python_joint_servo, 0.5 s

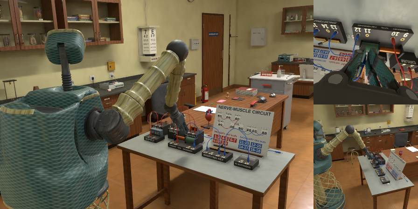R joints 133 20 16 108 -104 -35 112, 825 -283 168, 48 -24 -84, 46 89 0, 11. Torso joints 679. Base. Camera -906 -936 817, 87 43 -24, 44 -90 -4
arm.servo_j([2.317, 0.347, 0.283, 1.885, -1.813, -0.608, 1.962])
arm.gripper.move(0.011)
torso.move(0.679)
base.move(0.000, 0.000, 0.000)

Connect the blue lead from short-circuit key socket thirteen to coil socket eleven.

arm.servo_j([2.214, 0.346, 0.284, 1.868, -2.071, -0.638, 2.178])
arm.gripper.move(0.006)
